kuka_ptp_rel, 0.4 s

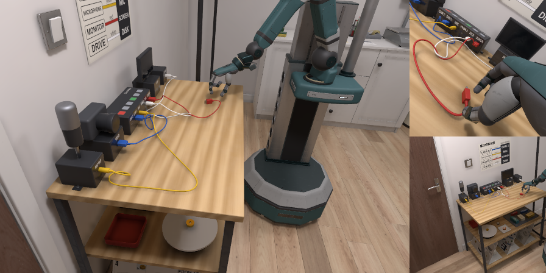R joints 70 16 131 -17 17, 261 -474 51, 24 -17 -96, 12 -97 20, 18, tips 15 24 124, 15 70 125, 6 44 74. Torso joints 480. Base. Camera 1334 -423 525, -83 -7 -55, -12 99 5

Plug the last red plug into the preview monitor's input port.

PTP_REL {A1 1.68, A2 6.36, A3 10.02, A4 -30.44, A5 27.47}
GRIP(17.7)
